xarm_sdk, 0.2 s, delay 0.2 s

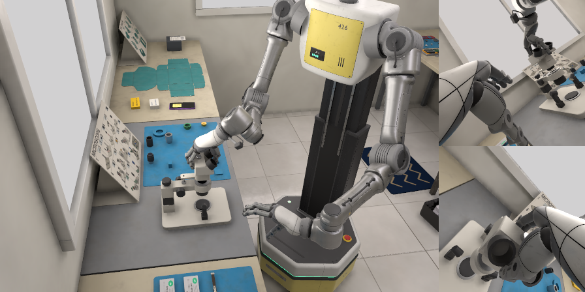R 648 -143 986, -4 -17 -99, 80 -59 7, 62, tips 12 12 134, 26 90 136, 7 90 135, -11 46 60. L 672 158 927, 30 -68 -67, -27 61 -74, 104, tips 9 10 133, 25 -112 135, 6 -113 135, -11 -113 131. Base. Camera 1396 696 1891, -57 -57 -59, -71 70 1
right.set_servo_cartesian([648.2, -143.0, 986.5, 176.1, 9.0, 53.0])
right.set_gripper_position(507)
right.move_thumb(12.2, 11.8, 134.1)
right.move_index(25.9, 89.6, 135.6)
right.move_middle(7.2, 90.0, 135.4)
right.move_ring(-10.9, 46.4, 60.0)
left.set_servo_cartesian([672.3, 157.6, 926.9, -131.9, 0.1, -156.0])
left.set_gripper_position(850)
left.move_thumb(8.8, 10.0, 133.1)
left.move_index(24.9, -112.4, 134.9)
left.move_middle(6.5, -112.6, 135.3)
left.move_ring(-11.4, -113.3, 131.3)
base.move(0.0, 0.0, 0.0)

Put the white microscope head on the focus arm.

right.set_servo_cartesian([648.2, -142.5, 983.3, 176.0, 8.9, 52.9])
right.set_gripper_position(385)
right.move_thumb(15.2, 47.8, 126.1)
right.move_index(23.5, 71.6, 133.5)
right.move_middle(6.0, 72.6, 131.8)
right.move_ring(-10.9, 45.6, 60.7)
left.set_servo_cartesian([672.1, 157.7, 927.2, -131.9, 0.1, -156.0])
left.move_thumb(8.8, 9.9, 133.1)
left.move_middle(6.5, -112.5, 135.3)
